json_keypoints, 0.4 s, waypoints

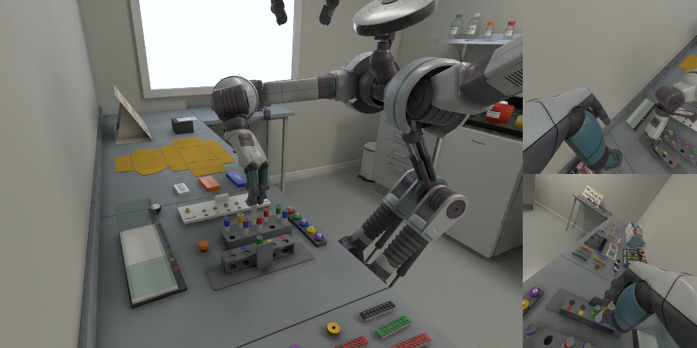R 609 322 173, -1 6 -100, -15 99 6, 4, tips 22 44 152, 34 69 155, 8 69 154. L 534 427 583, 0 0 -100, -100 0 0, 36, tips 21 -19 153, 22 -97 154, 8 -54 93. Base. Camera 704 1020 544, -15 -90 -40, -99 16 1
{"right": {"points": [610.2, 314.6, 293.1, 611.1, 309.8, 172.6, 607.4, 333.3, 174.0], "thumb": [21.7, 44.5, 152.5], "index": [34.1, 68.6, 154.6], "middle": [8.3, 68.8, 154.3]}, "left": {"points": [534.4, 427.1, 703.0, 505.8, 427.2, 583.1, 562.3, 427.2, 583.0], "thumb": [21.4, -18.8, 153.2], "index": [21.7, -96.8, 154.4], "middle": [8.3, -54.4, 92.9]}, "base": [0.0, 0.0, 0.000]}

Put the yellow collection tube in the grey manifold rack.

{"right": {"points": [580.5, 338.9, 302.2, 581.6, 336.0, 181.8, 570.7, 352.7, 183.0], "thumb": [22.6, 54.6, 149.4], "index": [32.7, 63.4, 152.8], "middle": [8.1, 64.4, 152.2]}, "left": {"points": [534.3, 427.0, 703.2, 505.6, 427.0, 583.2, 562.2, 427.0, 583.1], "thumb": [21.2, -18.8, 153.1], "index": [21.7, -97.1, 154.4], "middle": [8.3, -54.5, 92.2]}}
